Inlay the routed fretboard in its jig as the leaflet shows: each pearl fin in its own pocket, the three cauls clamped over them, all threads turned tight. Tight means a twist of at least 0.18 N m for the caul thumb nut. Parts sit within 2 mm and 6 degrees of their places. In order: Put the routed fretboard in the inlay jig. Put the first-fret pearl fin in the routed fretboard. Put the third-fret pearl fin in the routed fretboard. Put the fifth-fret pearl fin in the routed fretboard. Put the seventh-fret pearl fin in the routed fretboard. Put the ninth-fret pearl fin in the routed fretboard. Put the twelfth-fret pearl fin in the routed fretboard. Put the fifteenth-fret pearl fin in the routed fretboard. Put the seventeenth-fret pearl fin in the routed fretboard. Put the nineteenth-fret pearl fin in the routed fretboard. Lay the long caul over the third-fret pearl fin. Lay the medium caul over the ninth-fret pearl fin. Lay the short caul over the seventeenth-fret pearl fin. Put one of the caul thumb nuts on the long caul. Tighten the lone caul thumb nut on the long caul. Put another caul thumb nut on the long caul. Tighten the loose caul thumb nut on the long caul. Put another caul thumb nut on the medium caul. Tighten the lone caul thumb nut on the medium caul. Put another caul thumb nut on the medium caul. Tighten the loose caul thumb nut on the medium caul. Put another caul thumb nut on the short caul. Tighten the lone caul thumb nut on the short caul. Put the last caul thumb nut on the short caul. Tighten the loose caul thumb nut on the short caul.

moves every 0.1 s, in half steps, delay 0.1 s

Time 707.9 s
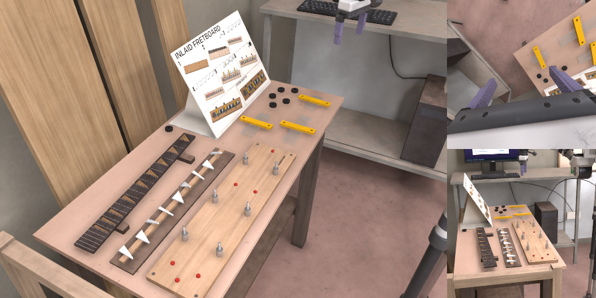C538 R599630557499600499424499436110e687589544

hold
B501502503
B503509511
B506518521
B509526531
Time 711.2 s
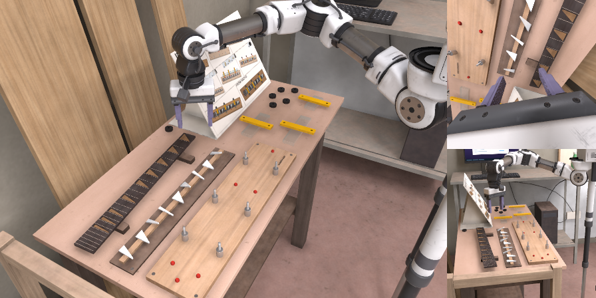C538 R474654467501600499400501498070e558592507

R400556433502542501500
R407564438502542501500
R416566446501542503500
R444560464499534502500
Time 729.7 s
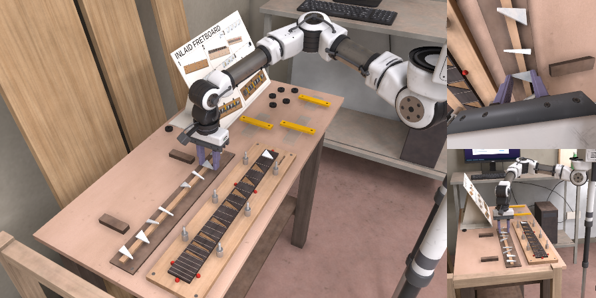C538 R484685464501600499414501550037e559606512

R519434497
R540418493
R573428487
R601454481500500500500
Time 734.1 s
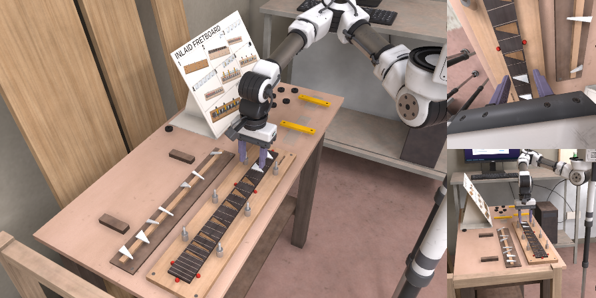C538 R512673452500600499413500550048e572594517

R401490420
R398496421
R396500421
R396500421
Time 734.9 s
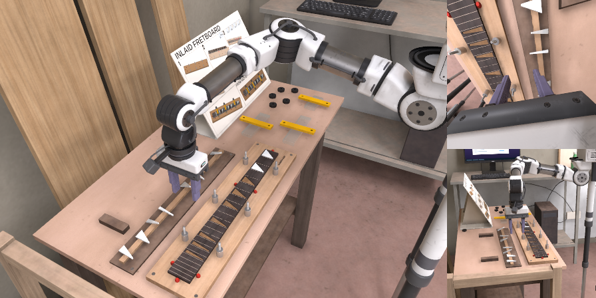C538 R470669417501600499413501550048e533600480

R408532430
R421550439
R450552464
R477542488
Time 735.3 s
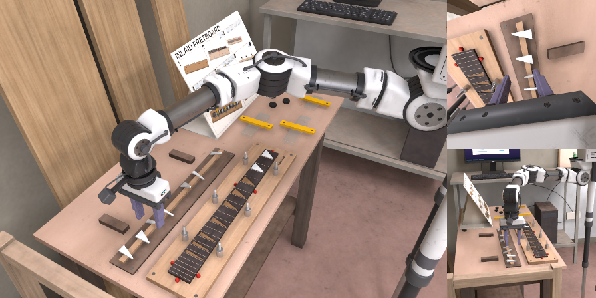C538 R451675401502600499413502550048e523609454

R493526501
R499514502
hold
hold
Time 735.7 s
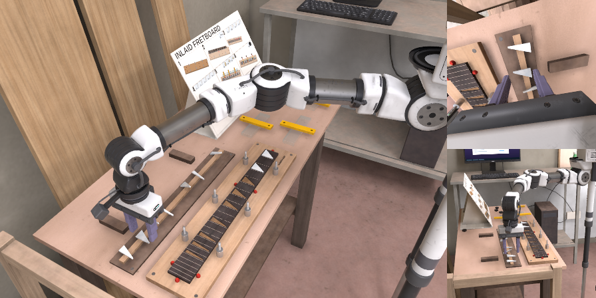C538 R448682399501600500413501550048e522613449

hold
hold
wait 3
R497506501
R497514501
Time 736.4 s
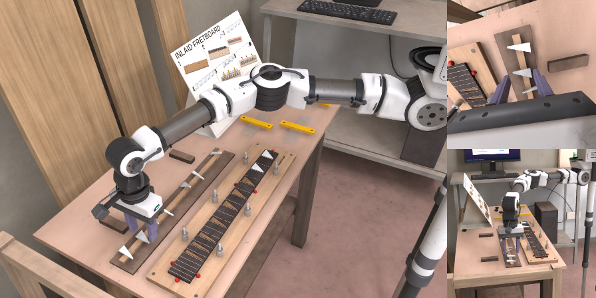C538 R448682399501600500414501550048e522613450

R499518502
R499516502
R500510500
hold
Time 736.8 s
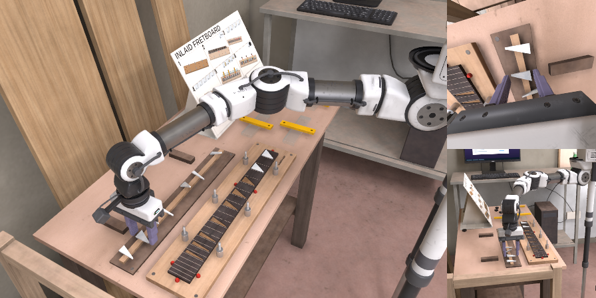C538 R448685399501600500414501550048e522615449

hold
hold
R500500500500500500486
hold
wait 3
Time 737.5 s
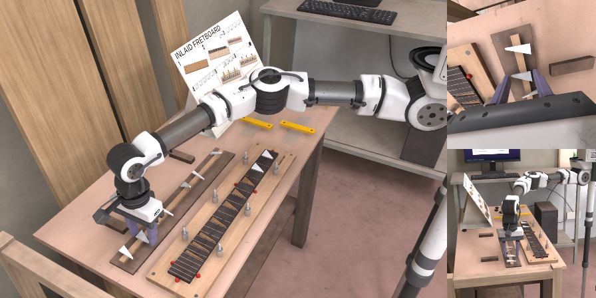C538 R448686399501600500413501550039e522615449

hold
R500500500500500500494
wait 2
R501480503
R508460506
R534440523
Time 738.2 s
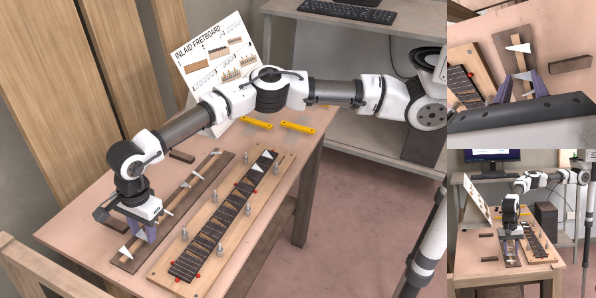C538 R448683400500600500414501550038e522615450

R563432541
R586444559
R602468568
R610486574
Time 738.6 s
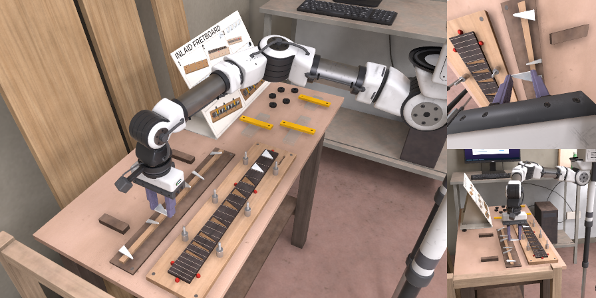C538 R462671410499600500413500550038e527604467

R611494576
R611500576
R612502574
R612506574
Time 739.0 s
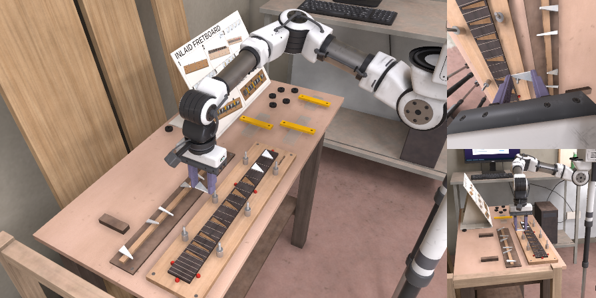C538 R485669426499600499413500550038e542597492

R608512573
R601532565
R587550555
R553552535
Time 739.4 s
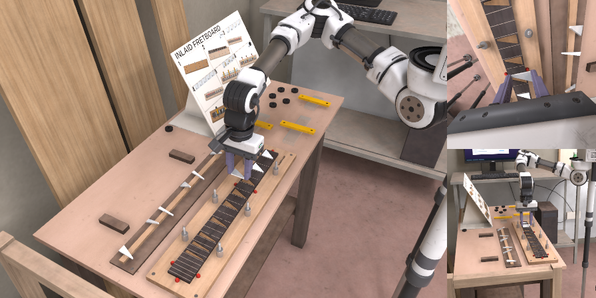C538 R507674441500600500413500550038e560594510

R522542515
R506524502
R502510501
hold
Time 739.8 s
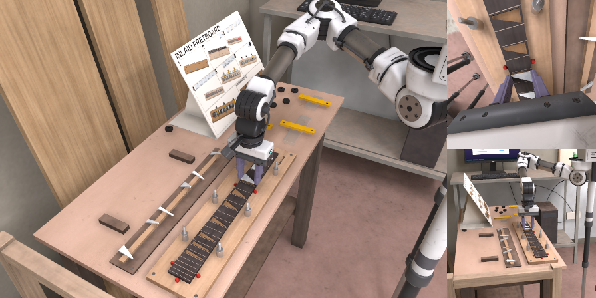C538 R512681445500600500413500550038e565598514

R500502500
hold
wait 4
R500502500
R500504500
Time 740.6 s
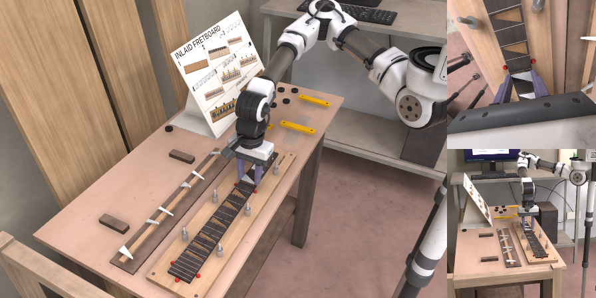C538 R512682445500600500413500550038e565598514

R498506499
hold
R500504500
hold
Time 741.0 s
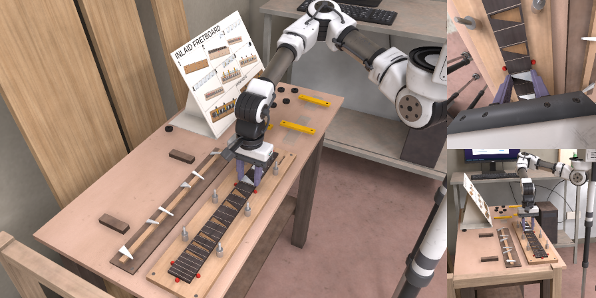C538 R512683444500600500413500550038e565598514

R500502500
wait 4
R500500500500500500510
hold
hold
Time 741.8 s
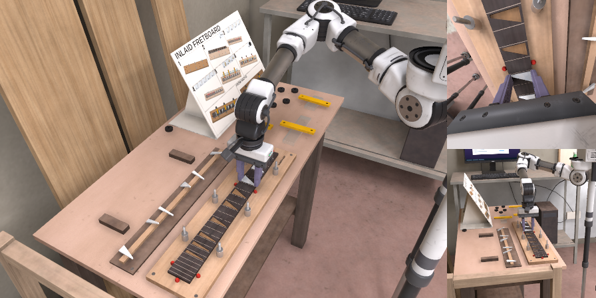C538 R512683445500600500413500550038e565599514

hold
hold
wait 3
R497486501
R488472502499502497500
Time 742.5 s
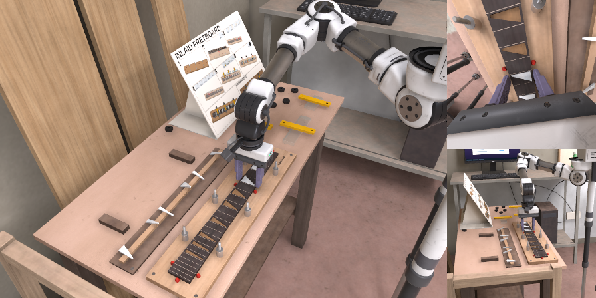C538 R512683445500600500413500550048e565599514

R460466503496504494500
R428466503494506493500
R406476502493508491500
R394488504491510490500
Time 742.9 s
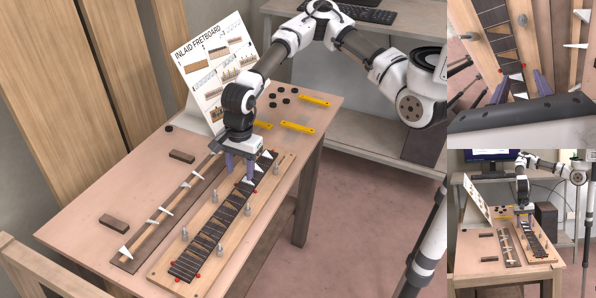C538 R504676445504600497415505552048e561598512

R389498506493510491500
R389504506493508491500
R399516504493508491500
R414528504495508491500
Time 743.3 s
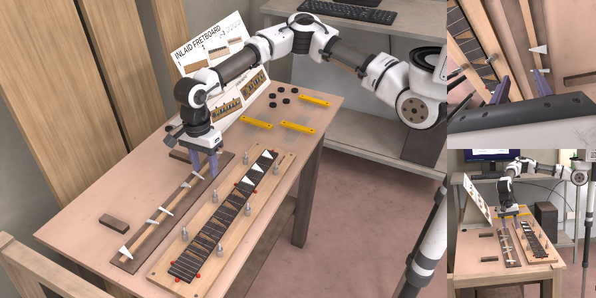C538 R480675446512599490419515557048e548604502

R445532503496506494500
R476528501499504497500
R495518502
R497508501
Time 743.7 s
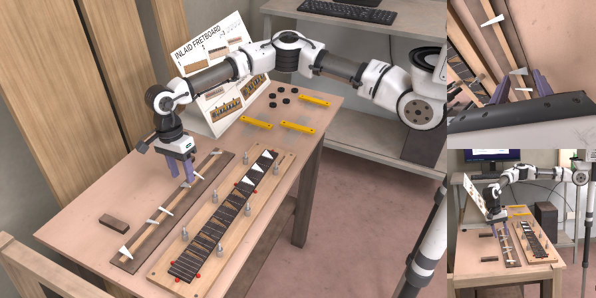C538 R468681446517598486423522560048e539611493

R500504500500500500500
hold
R500500500
hold
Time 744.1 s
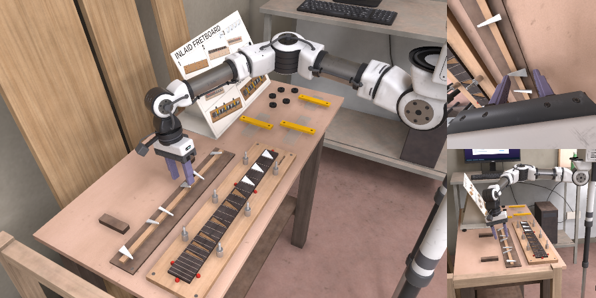C538 R468682446517598487423521561048e539612492

hold
hold
hold
R500500500500500500487
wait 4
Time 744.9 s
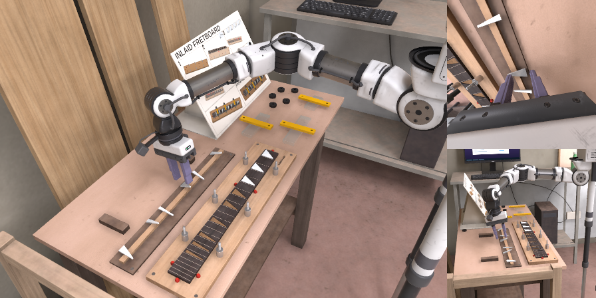C538 R468682446517598487423521561035e539612492

hold
R500504500
R500510500500498500500
R501514498
R501514498
R504510495
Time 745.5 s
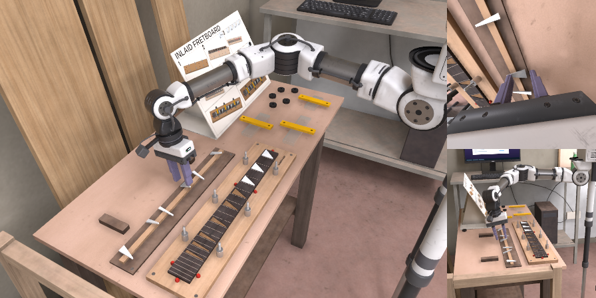C538 R468684446517598487423521560035e539613492

R510504491
R515500489
R515500489
R509498493
